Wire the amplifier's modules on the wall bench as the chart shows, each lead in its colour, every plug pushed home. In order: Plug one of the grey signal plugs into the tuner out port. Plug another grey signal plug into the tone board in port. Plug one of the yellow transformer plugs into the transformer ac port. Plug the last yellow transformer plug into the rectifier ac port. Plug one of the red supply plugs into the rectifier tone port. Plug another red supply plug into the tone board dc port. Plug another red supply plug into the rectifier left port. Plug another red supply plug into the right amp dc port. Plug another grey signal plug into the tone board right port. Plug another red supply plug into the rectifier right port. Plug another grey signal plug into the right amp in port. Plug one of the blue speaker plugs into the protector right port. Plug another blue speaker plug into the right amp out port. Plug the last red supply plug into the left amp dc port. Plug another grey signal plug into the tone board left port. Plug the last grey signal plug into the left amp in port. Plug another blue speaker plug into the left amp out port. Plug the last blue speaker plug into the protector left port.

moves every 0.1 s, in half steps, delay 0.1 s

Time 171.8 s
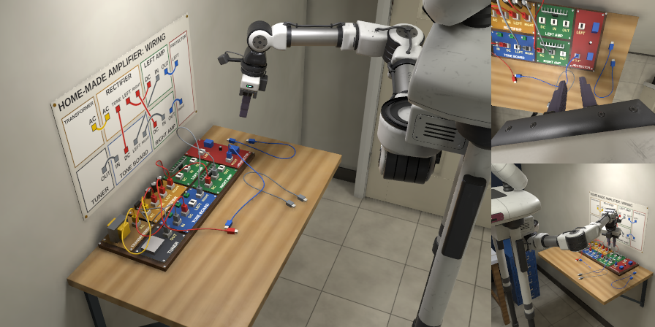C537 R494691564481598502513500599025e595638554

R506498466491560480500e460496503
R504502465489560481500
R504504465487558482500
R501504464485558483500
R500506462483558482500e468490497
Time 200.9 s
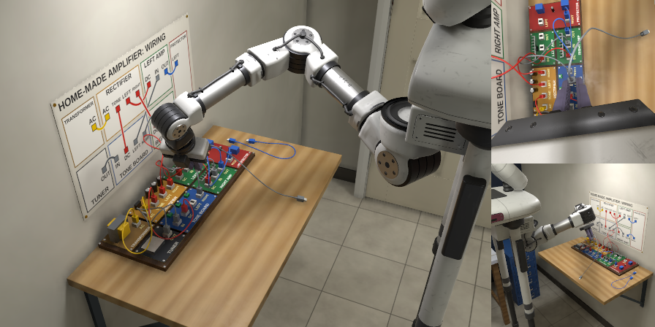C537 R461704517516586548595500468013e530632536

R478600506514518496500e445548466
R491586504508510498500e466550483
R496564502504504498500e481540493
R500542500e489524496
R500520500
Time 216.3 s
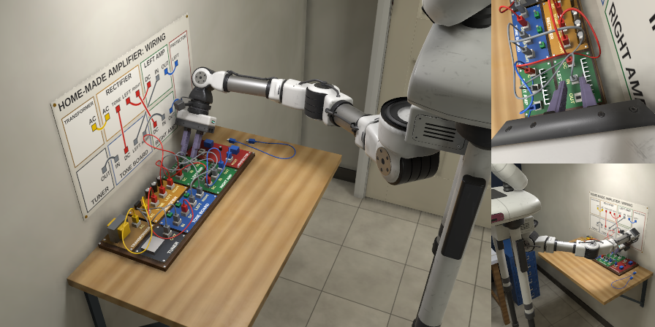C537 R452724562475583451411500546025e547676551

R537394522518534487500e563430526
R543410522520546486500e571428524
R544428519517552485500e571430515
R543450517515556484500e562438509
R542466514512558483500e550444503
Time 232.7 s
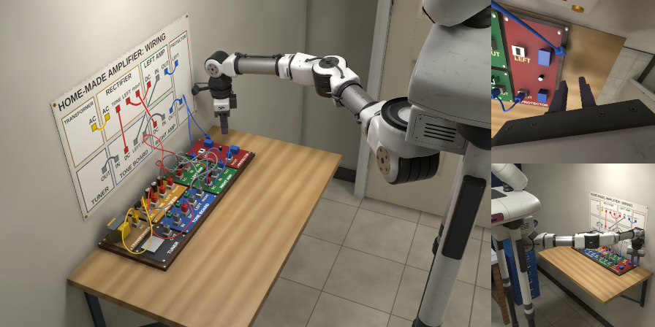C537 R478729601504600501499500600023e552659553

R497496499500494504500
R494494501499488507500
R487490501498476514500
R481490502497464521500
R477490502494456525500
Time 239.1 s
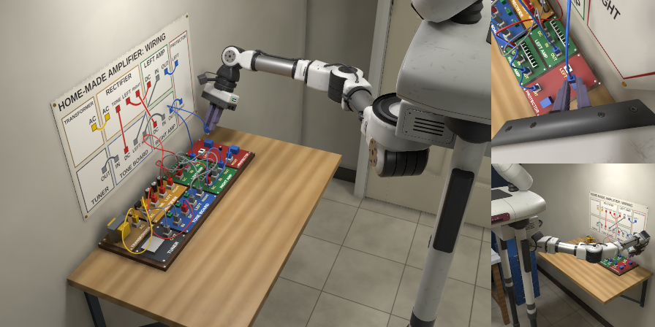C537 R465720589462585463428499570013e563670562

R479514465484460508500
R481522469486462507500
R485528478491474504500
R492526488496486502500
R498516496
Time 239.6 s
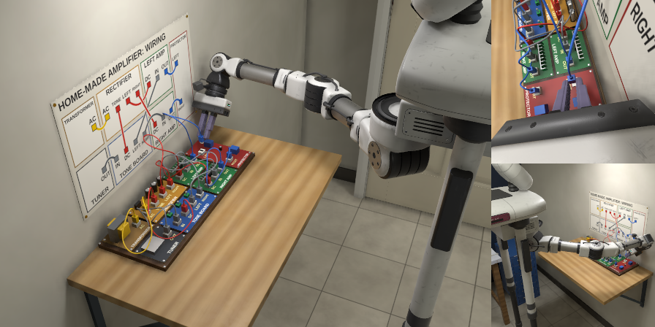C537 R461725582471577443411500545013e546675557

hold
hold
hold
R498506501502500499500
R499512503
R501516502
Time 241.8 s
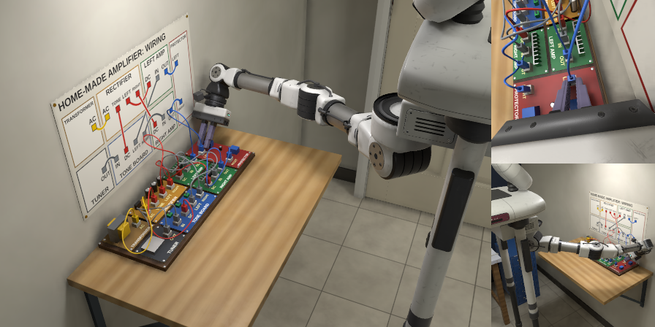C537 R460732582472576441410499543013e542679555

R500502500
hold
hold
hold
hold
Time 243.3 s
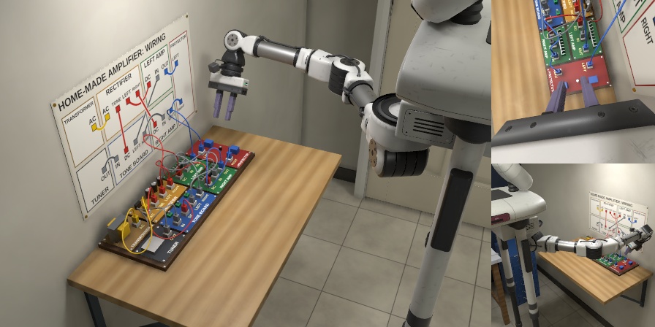C537 R479708586478586454410500544036e564664563

R621480475515500491527e629474497
R624488477514498491500e625480488
R623490480511498495500e620484479
R622490483509498496500e613484472
R623496484506500495500e609494464
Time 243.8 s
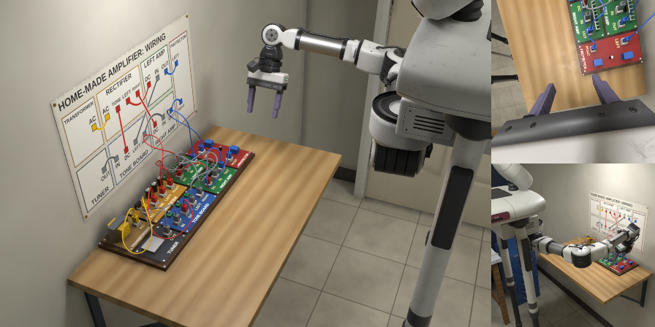C537 R511703580483593467410499544070e598658561

R615492486e599498462
R604496487501500497500e586502462
R576500489e561502469
R548500493e540498477
R521498497
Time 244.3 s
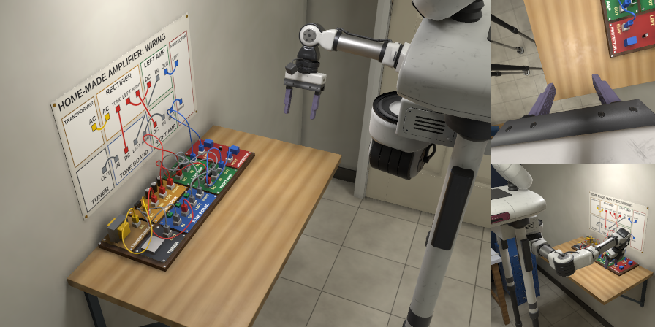C537 R536702576485594470410500544070e622658552

R508500498
hold
hold
hold
hold
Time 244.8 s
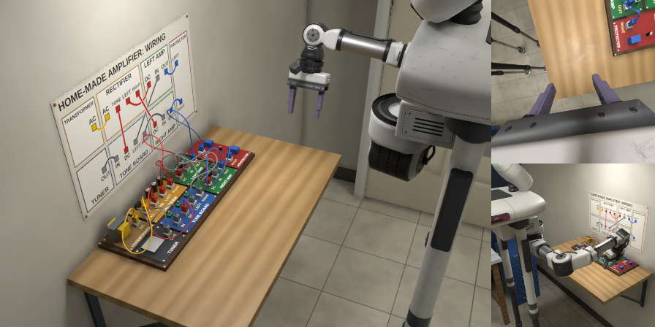C537 R538702576486594469410501544070e624657550

hold
hold
hold
hold
hold
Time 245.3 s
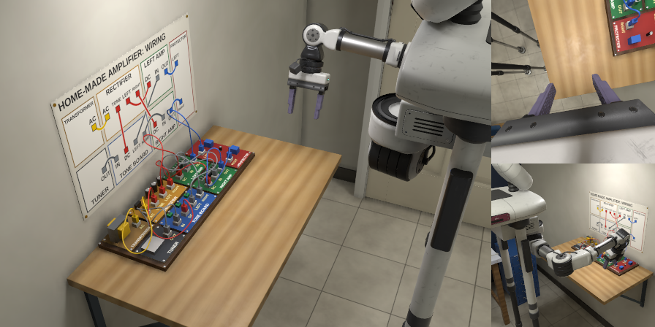C537 R538702576486594469410501544070e624657551

done
